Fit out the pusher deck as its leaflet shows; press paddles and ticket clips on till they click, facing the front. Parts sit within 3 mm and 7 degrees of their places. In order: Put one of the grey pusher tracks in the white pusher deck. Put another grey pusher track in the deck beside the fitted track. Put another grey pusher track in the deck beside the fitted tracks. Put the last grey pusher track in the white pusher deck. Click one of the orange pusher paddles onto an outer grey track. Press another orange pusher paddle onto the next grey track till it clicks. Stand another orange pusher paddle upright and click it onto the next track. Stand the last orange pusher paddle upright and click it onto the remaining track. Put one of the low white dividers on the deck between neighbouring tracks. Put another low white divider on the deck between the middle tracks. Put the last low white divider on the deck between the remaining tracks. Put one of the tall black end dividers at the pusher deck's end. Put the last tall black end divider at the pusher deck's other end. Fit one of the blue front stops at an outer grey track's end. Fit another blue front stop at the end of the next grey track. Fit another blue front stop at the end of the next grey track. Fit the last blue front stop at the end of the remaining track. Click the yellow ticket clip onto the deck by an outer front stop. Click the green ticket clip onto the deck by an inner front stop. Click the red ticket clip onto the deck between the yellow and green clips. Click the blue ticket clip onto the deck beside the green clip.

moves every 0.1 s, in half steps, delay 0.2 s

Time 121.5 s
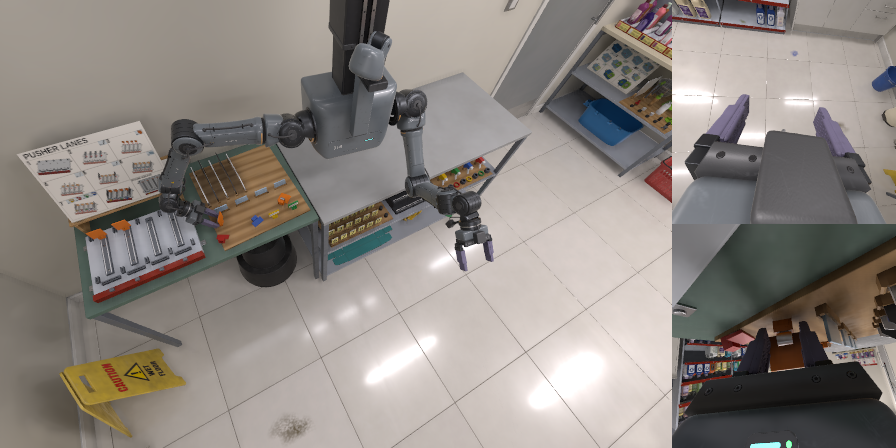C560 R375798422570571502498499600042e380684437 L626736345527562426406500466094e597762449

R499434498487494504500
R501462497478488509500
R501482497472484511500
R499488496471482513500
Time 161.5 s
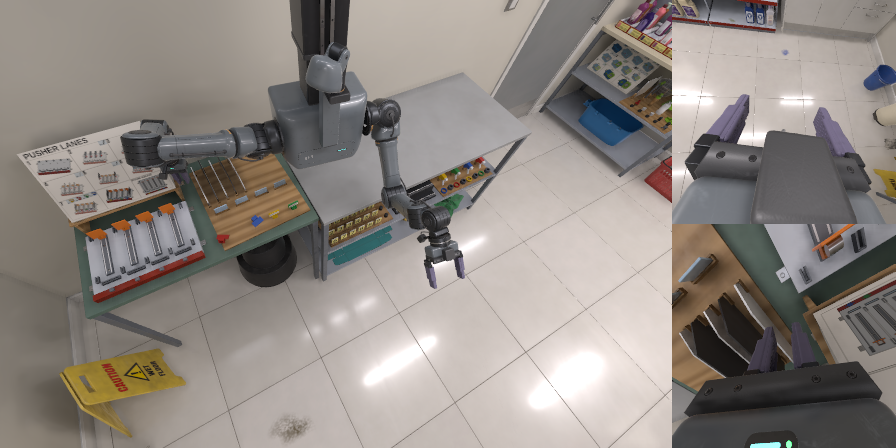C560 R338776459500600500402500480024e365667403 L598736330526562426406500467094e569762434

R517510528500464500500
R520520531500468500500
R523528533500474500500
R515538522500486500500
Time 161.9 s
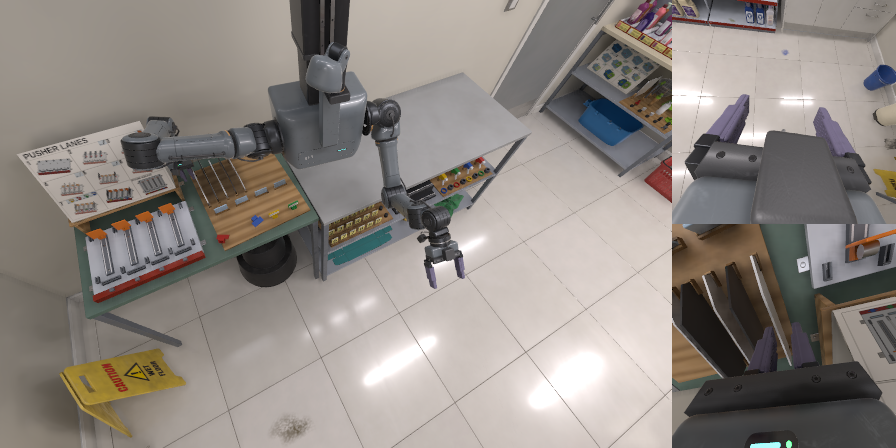C560 R343779466500600500411500454024e362672405 L598736329526562426406500467094e569762434

R507544508
R503528501
R500508500
hold
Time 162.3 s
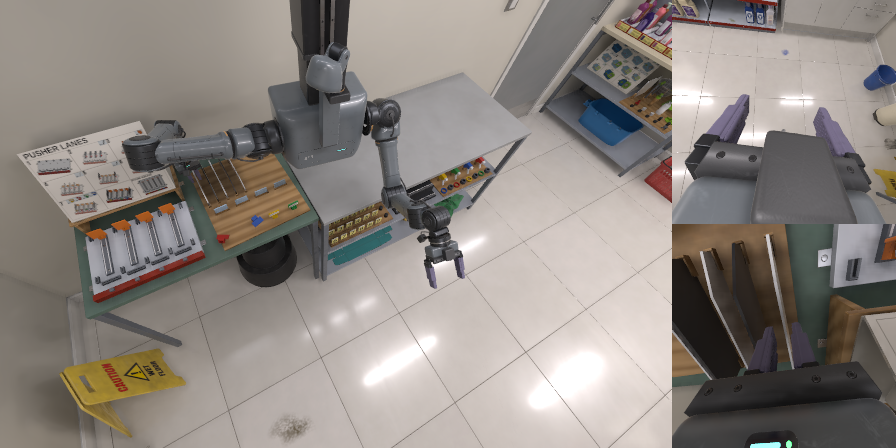C560 R345787469500600500414500449024e359678409 L598736330526562426406500467094e569762434

hold
R498516501
R498534501
R501540502
R499538503503500501500
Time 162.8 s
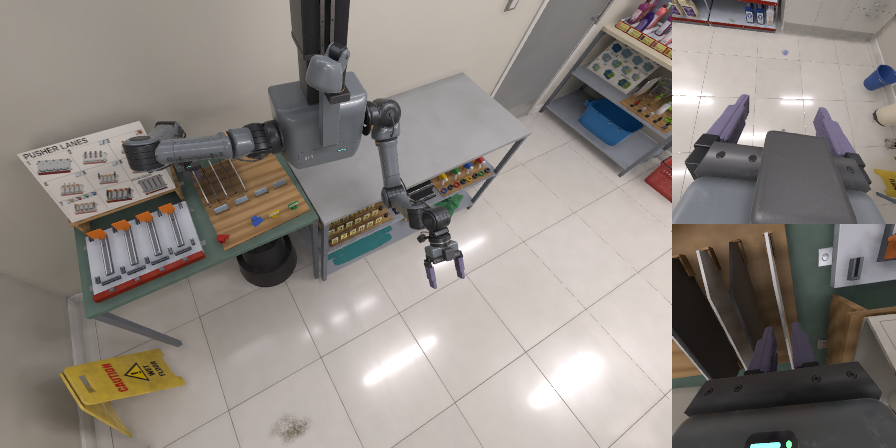C560 R345789469500600499414500449024e358680410 L598736329526562426406500467094e569762434

R500530500
R499520498500500500500
R500510500
hold
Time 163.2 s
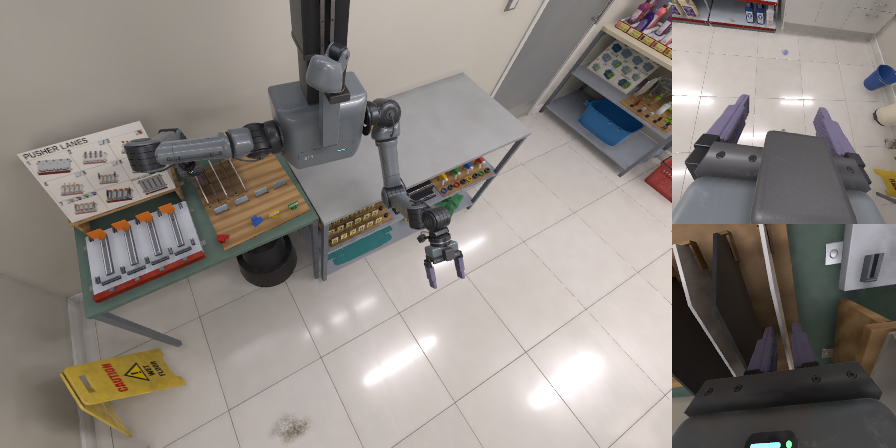C560 R345797469500600500414500449024e356683411 L598736329526562426406500467094e569762434

R500500500
R499500498500500500476
hold
R500500500
hold
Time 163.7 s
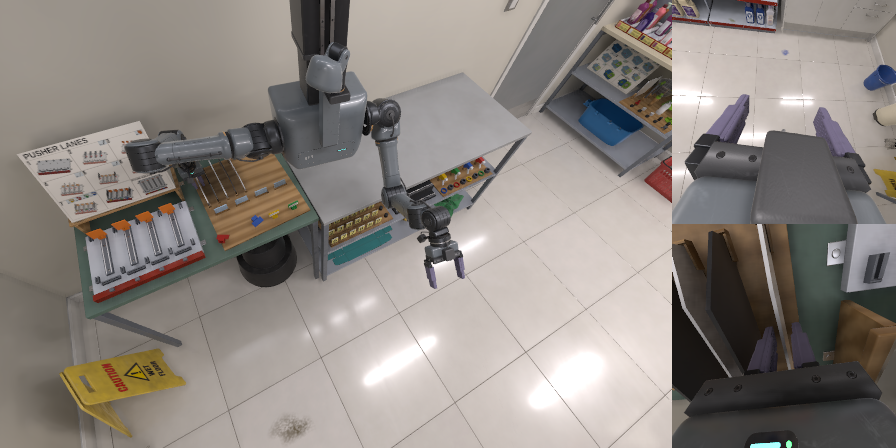C560 R344798469500600500414500449024e356683411 L598736330526562426406500467094e569762434

hold
hold
hold
hold
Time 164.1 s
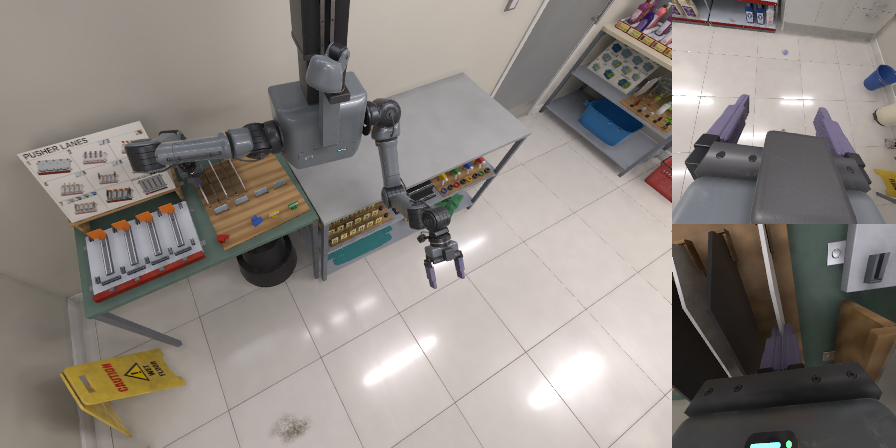C560 R344798469500600500414500449003e356683411 L598736330526562426406500467094e569762434

R500476500
R501448497
R502430485
R507424469
R516432445
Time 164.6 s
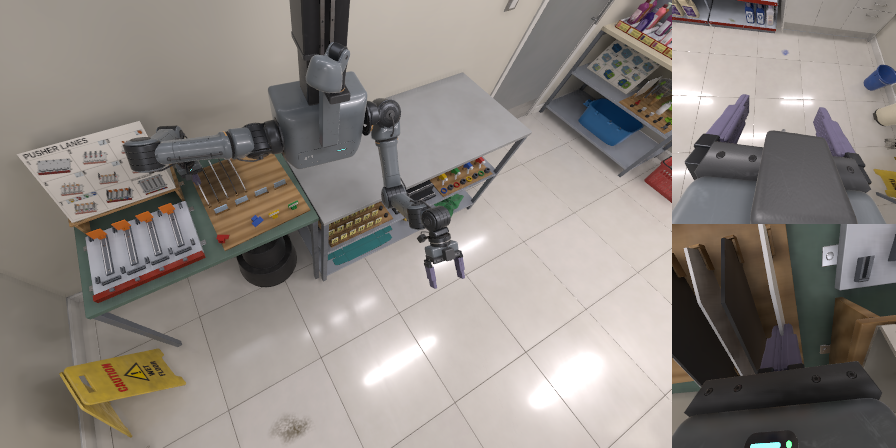C560 R345788468500600500414500449003e359677408 L598736330526562426406500467094e569762434

R522444422500502500500
R520460408e570434443
R513470402e573446446
R495474403
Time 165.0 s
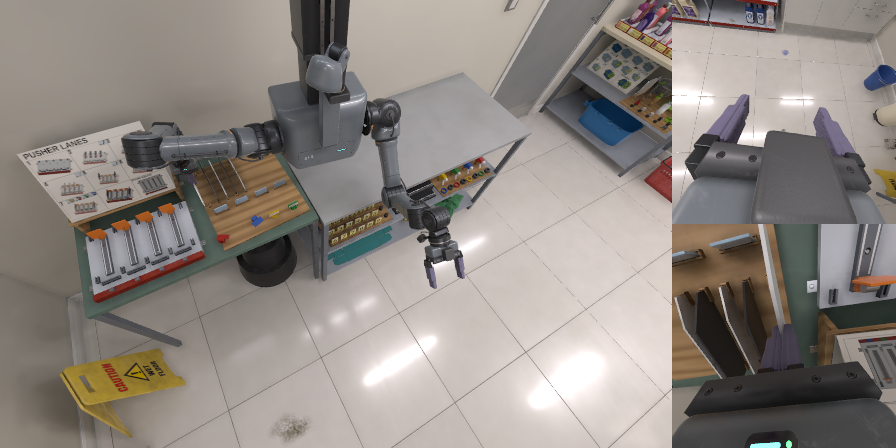C560 R349775452499600500414499450003e372661396 L598736329526562426406500467094e569763434

R471474406499502498500
R450472413
R436472422
R426476431501502502500
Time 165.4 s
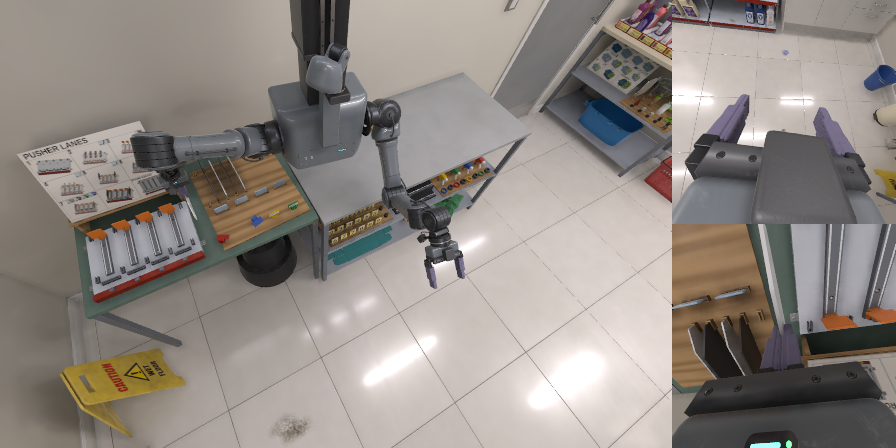C560 R343769431500600500413501450003e385652389 L598736329526562426406500467094e569763434

R421476435
R416476440e483504512
R414478445498502501500e472512517
R412478446
